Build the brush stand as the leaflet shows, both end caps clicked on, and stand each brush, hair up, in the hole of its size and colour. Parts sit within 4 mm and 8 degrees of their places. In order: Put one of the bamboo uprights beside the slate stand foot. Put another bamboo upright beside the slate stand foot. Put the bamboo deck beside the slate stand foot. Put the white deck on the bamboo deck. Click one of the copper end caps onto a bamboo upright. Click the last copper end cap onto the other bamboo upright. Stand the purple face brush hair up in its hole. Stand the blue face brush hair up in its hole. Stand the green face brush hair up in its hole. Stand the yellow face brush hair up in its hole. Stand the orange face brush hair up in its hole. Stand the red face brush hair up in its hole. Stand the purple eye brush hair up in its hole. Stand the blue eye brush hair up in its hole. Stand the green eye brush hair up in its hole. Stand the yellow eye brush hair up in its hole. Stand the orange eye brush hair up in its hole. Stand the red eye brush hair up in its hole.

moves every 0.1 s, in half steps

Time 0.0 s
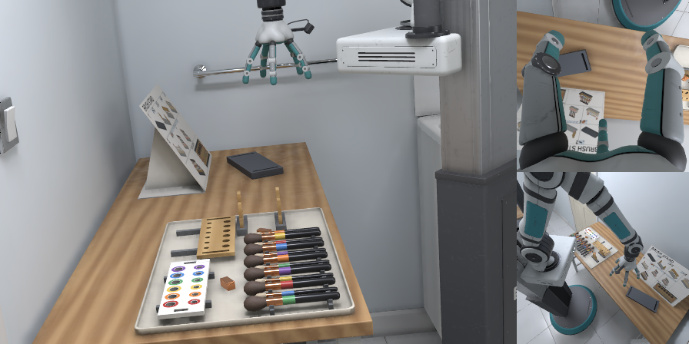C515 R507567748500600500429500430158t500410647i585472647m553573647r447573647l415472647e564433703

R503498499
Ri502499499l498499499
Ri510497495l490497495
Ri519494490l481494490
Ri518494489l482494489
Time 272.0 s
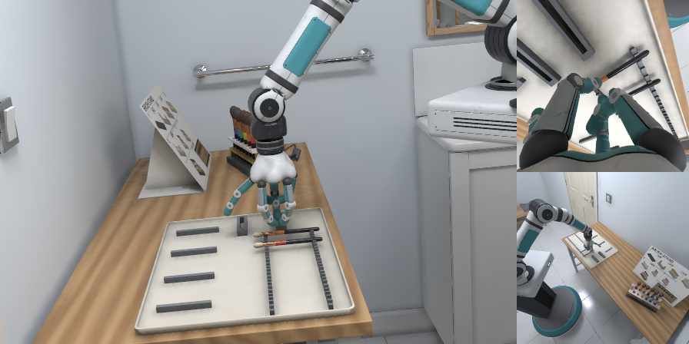C515 R498629627500600501502501400020t500484646i480507593m511515646r489515647l391465631e568493638

R502500501
hold
hold
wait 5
R503504499
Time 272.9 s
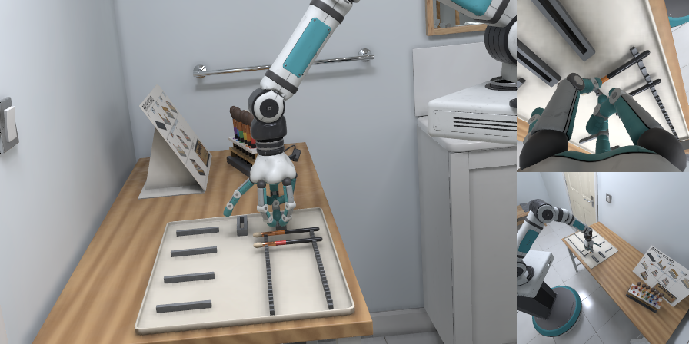C515 R498629627500600500502500400020t500484646i480507593m511515646r489515647l391465631e568493638

R503514499
R503524499
R502528501
R502524501
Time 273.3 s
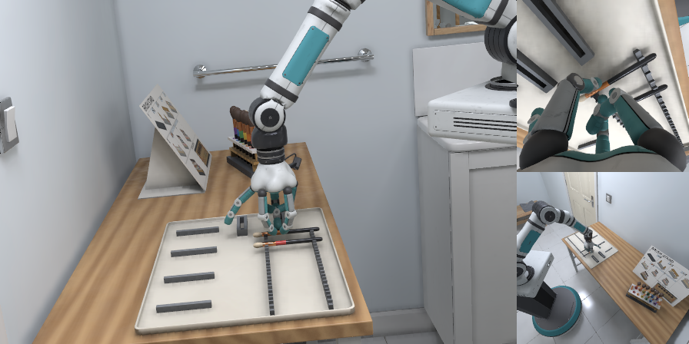C515 R498635627501600500502500400020t500484646i480507593m511515646r489515647l391465631e566496638

R503516502
R503506499
R503500499
hold
hold
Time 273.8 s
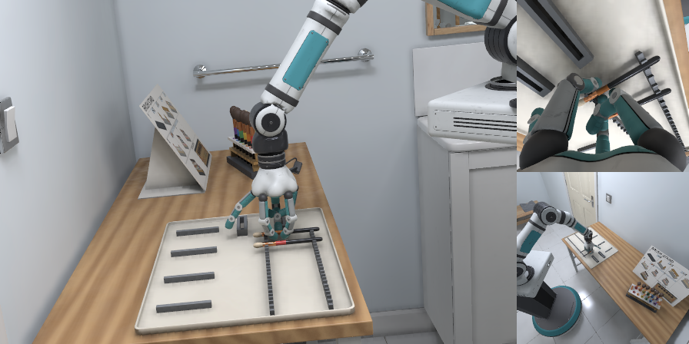C515 R498637627500600500502500400020t500484646i480507593m511515646r489515647l391465631e565498637

Rt500503500m499499500r501499500
hold
Rm499499500
Rt500503500m499499500r501499500
Rm499499500r501499500
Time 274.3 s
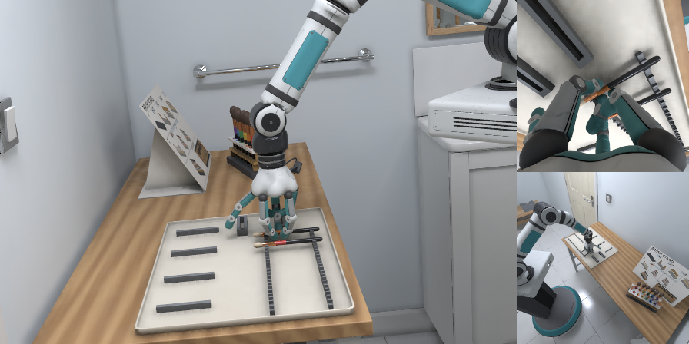C515 R498637627500600500502500400016t500487646i480507593m510514647r490514647l391465631e565498638

Rt500503500m499498500r501499500
Rt500503500r501499500
Rr501499500
Rt500503499
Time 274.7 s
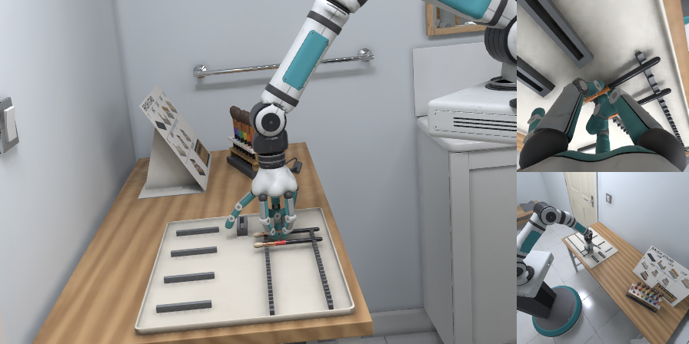C515 R498637627500600500502500400013t500490647i480507593m509513647r491513647l391465631e565498638

Rt500503499m499498500r501498500
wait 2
R503492499m500498500
R502482501499500502500r500498500
R502470508501500503500
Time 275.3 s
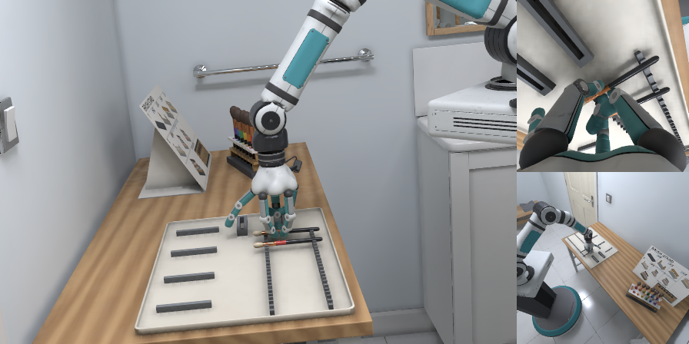C515 R498636627500600500502500400012t500490647i480507593m509513648r491513647l391465631e566497638

R504460519501502506500
R508456542502504511500
R506456565503506517500
R508462591504508522500
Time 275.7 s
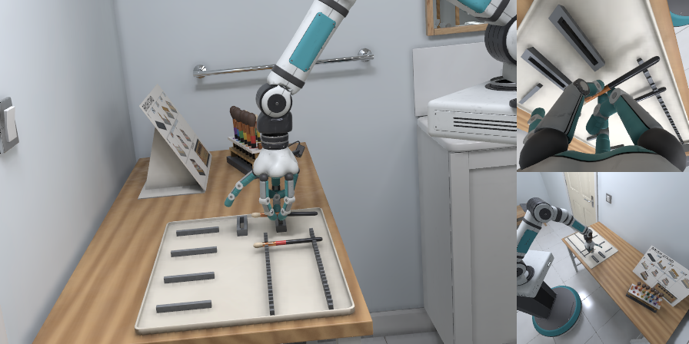C515 R498627635492600501499501400012t500490647i480507593m509513648r491513648l391465631e572489642

R509466606503510527500
R509470613504512529500
R510470616506512531500
R511470614506512531500
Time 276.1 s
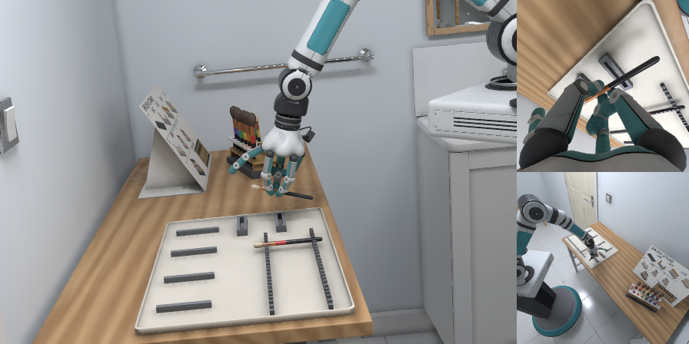C515 R499620659472596505490503400012t500490647i480507593m509513648r491513648l391465631e580480653

R510470616504512532500
R510472616504512532500
R509472618504512532500
R509470621506512533500
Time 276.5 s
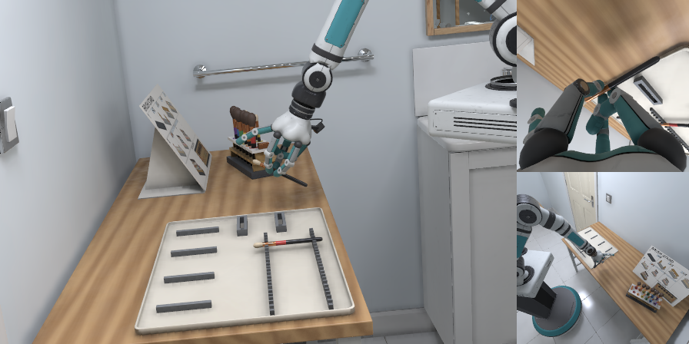C515 R499614684451586512481502402012t500490647i480507593m509513648r491513648l391465631e586476663

R510468623506512533500
R510470623506512533500
R509470621506512533500
R510472619507510532500
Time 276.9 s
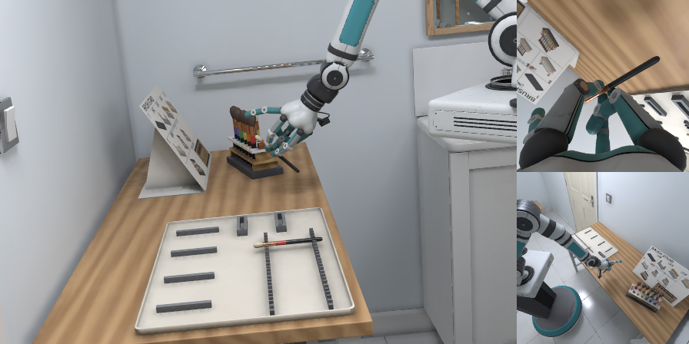C515 R500608710433571519472500404012t500490647i480507593m509513648r491513648l391465631e590476674

R509472618509510533500
R509472618509508536500
R509472618509506536500
R509474618511506537500
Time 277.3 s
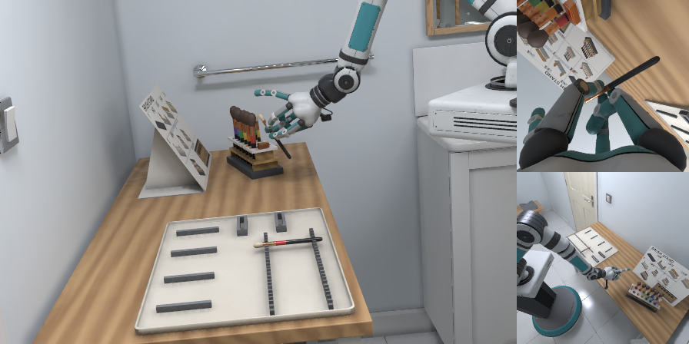C515 R501602736418551527467498406012t500490647i480507593m509513648r491513648l391465631e592481687

R510474616513504538500
R510474616513502538500
R508474615514500539500
R504478610515498537500
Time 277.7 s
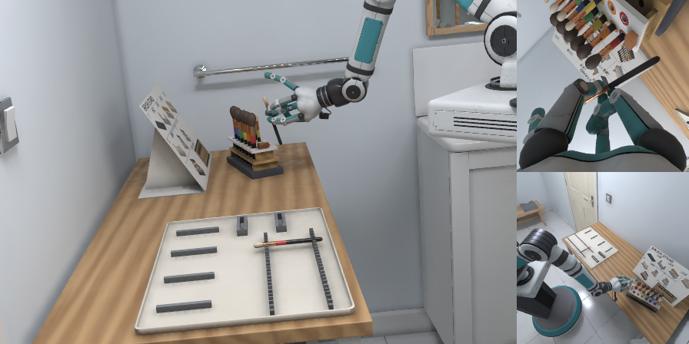C515 R501596761408524532467497406012t500490647i480507593m509513648r491513648l391465631e593493703

R501484600516498533500
R490492581513498526500
R481502560511498520500
R475512536506500512500
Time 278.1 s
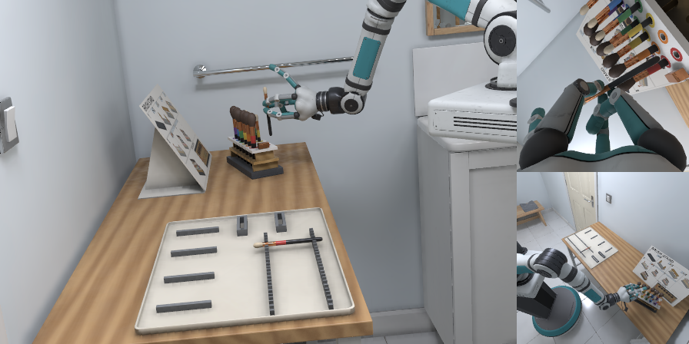C515 R499594779405502531469500405012t500490647i480507593m509513648r491513648l391465631e592508714

R475518519
R480514508
R488508504
R494502501
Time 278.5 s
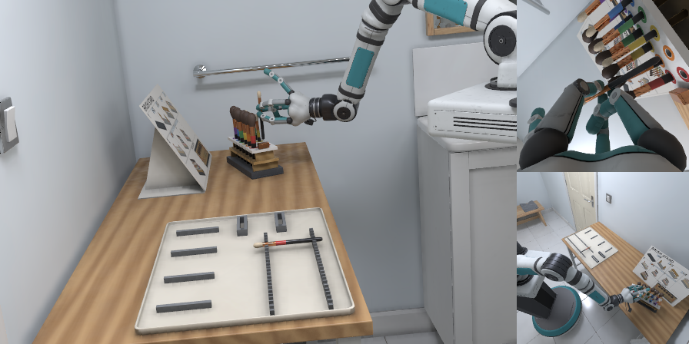C515 R494597782405500531469500405012t500490647i480507593m509513648r491513648l391465631e589514715

hold
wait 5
R503498499
hold
R503500499499500502500
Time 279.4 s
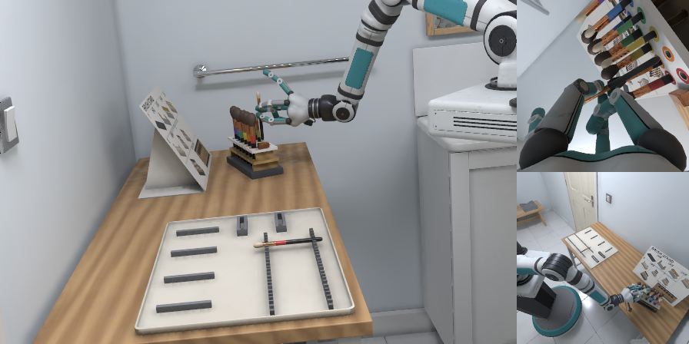C515 R494597782405500531469500405012t500490647i480507593m509513648r491513648l391465631e589514715

R503504499498500506500
R504510498497500508500
R504518498497500505500
R501524498498500503500
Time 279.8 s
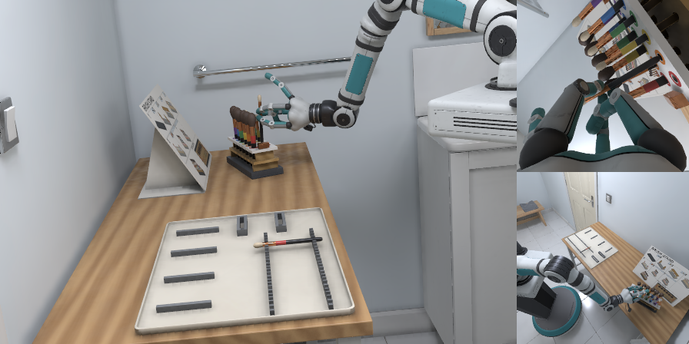C515 R494601782405497531469497405012t500490647i480507593m509513648r491513648l391465631e589517716

R501530498
R503534499499500497500
R503536499496500488500
R500534500491500474500
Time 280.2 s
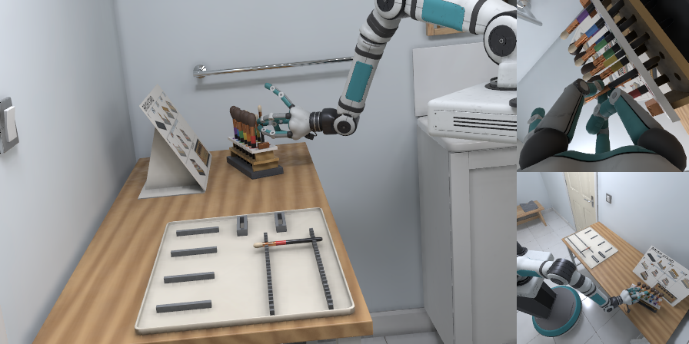C515 R494609782405503531469497405012t500490647i480507593m509513648r491513648l391465631e588522717

R498528499485500458500
R500520500484500453500
R500514500487500459500
R500510500492500473500
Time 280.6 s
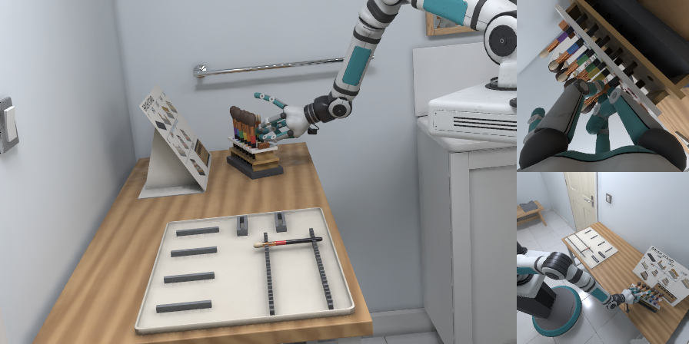C515 R493614782411534529468497405011t500490647i480507593m509512648r491513648l391465631e588513714

R502502501496500488500
Rt500504498
Rt500504499
Rt500503499
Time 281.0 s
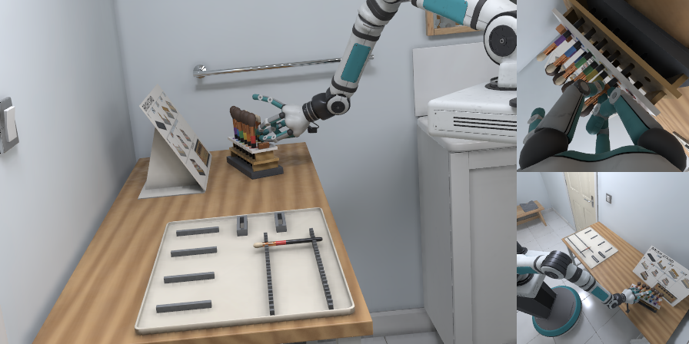C515 R493615783412537529468497405011t500491648i480507593m509512648r491513648l391465631e588512714

Rt500498500m500502500r499501500
Rt500498500
Rt500498500r499501500
Rt500498500m501501500r499501500
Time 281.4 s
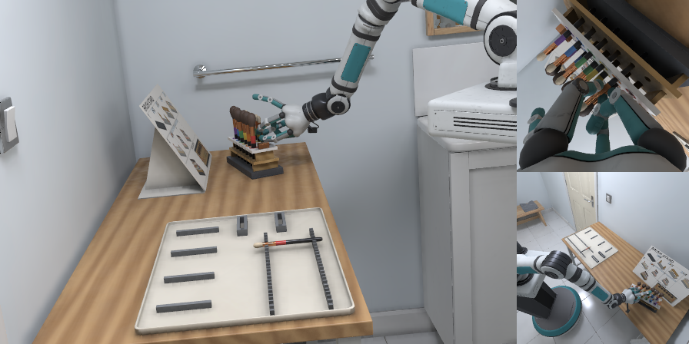C515 R493615783412537529468497405014t500488648i480507593m509514648r490514648l391465631e589512714

Rt500498500r499501500
Rt500498500m501501500r499501500
Rt500498500m501501500r499501500
Rt500498500m501501500r499501500
Rm501501500r499501500
Rt500498500m501501500
hold
Rt500499499
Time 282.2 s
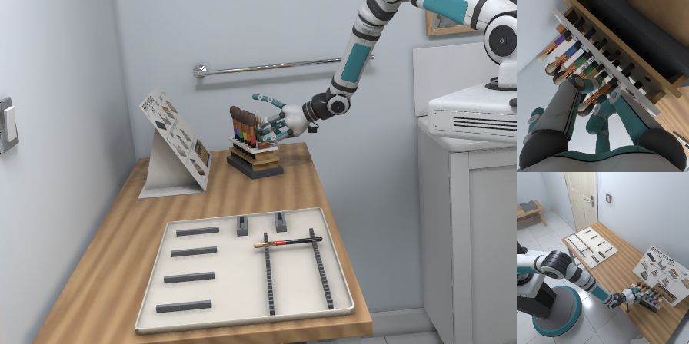C515 R493615783412537529468497405021t500484647i480507593m511516648r488516648l391465631e589512714

Rr500500499
R507498497m500500499
R512496496r501499499
R520492489498500499500m500499499
R530488477498500496500
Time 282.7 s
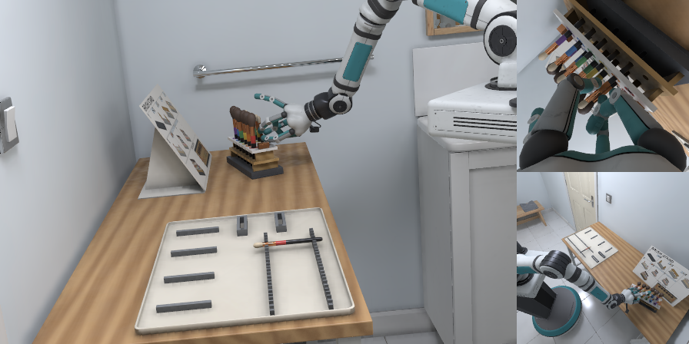C515 R495614782412537529468497405020t500484646i480507593m511515647r489515647l391465631e589510714

R536486459497502493500
R536486437495504487500
R530488411492504480500
R523488389489504473500
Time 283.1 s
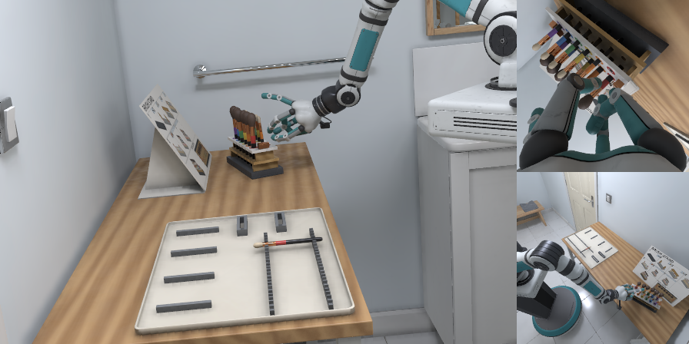C515 R503612769416547529465497406020t500484646i480507593m511515647r489515647l391465631e591498707

R516492375489502470500
R510494369490500469500
R507496366490498469500
R507498366492498470500
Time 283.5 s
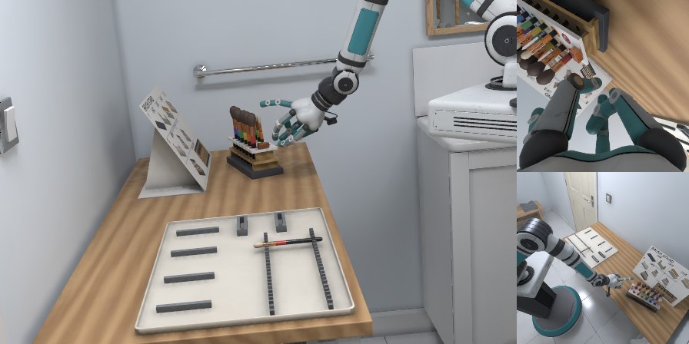C515 R506611741429566526464498407020t500484646i480507593m511515647r489515647l391465631e591484690

R506500368492496470500
R502502367493492471500
R500502369495490472500
R499504368495490472500
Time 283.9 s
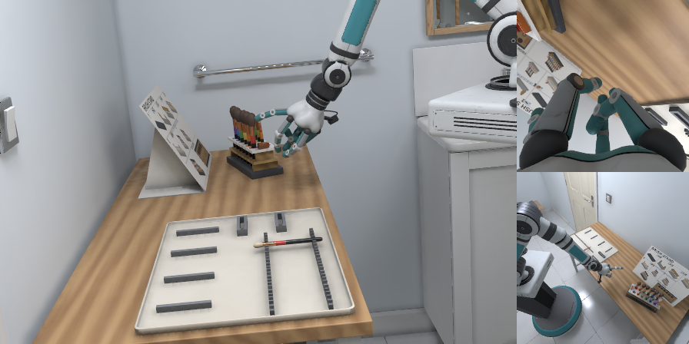C515 R507612717442579521467501406020t500484646i480507593m511515647r489515647l391465631e591476675

R499506368495488472500
R497508367495488475500
R494510367495488475500
R491512365495486475500
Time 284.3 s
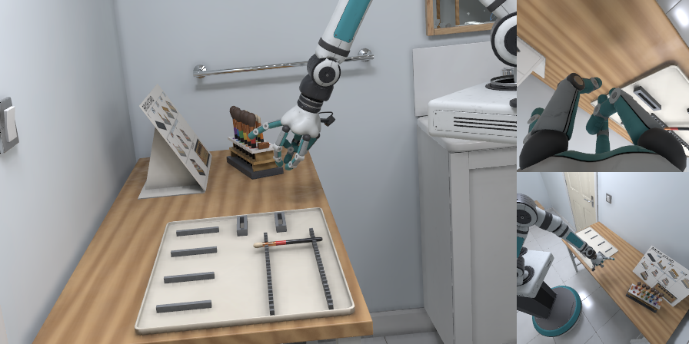C515 R506614685459590514476504403020t500484646i480507593m511515647r489515647l391465631e589474662

R491514365495486475500
R490514367495486475500
R488514370496486478500
R487514372495486479500
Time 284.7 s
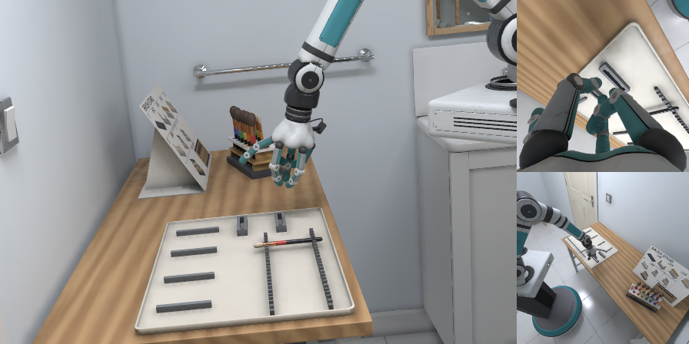C515 R504617656475597509487506401020t500484646i480507593m511515647r489515647l391465631e583477650

R484514372493488478500
R482516371493488478500
R481518375494488481500
R483522384495490482500
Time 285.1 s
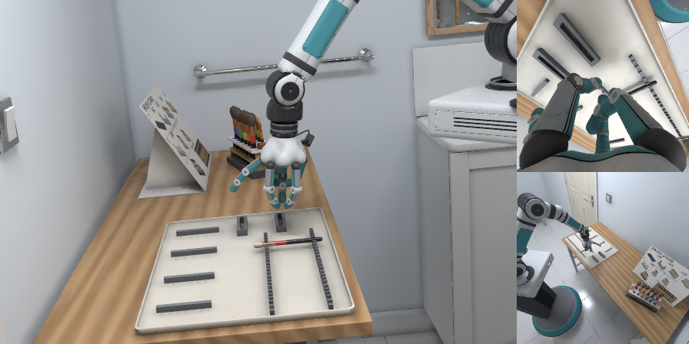C515 R501622629490599504497503400020t500484646i480507593m511515647r489515647l391465631e576485638

R485524402493492485500
R488526426495494489500
R493524454497496493500
R499520477497498498500
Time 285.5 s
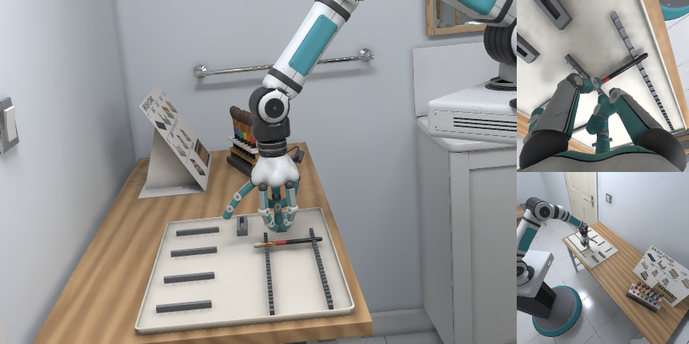C515 R498627612500600501502501400020t500484646i480507593m511515647r489515647l391465631e570494630

R499512494
R502504501
hold
hold
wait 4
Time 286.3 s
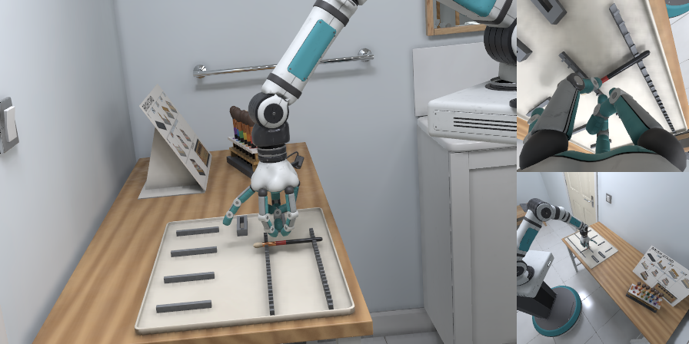C515 R498629611500600500502500400020t500484646i480507593m511515647r489515647l391465631e569495630

hold
R503506499
R503514499
R502524501
R500528500
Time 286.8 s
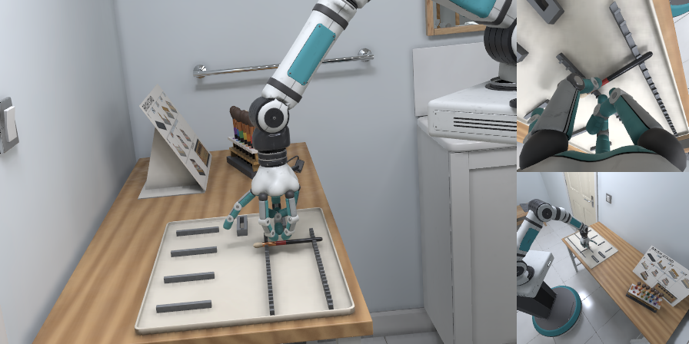C515 R498631611500600500502500400020t500484646i480507593m511515647r489515647l391465631e568497630

R502526501
R503516499500500500500
R504508501
hold
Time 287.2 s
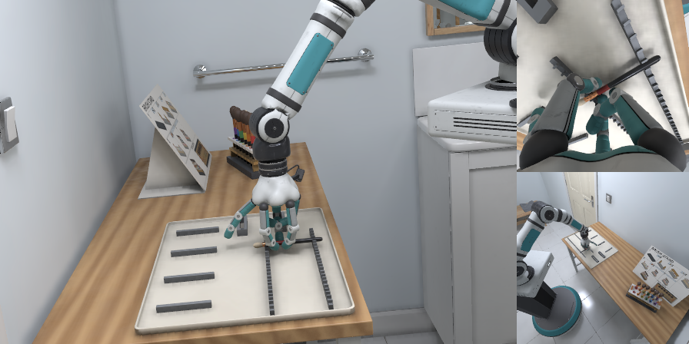C515 R498637611500600500502500400020t500484646i480507593m511515647r489515647l391465631e566500629

hold
hold
Rt500503500m499499500r501499500
hold
Rm499499500r501499500
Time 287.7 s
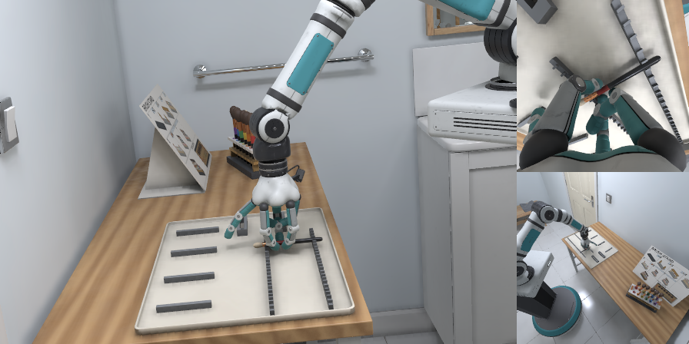C515 R498637611500600500502500400017t500486647i480507593m511514647r490514647l391465631e566500629

Rt500503500m499499500r501499500
Rm499499500r501499500
Rt500503500m499499500r501498500
Rt500503500m499499500
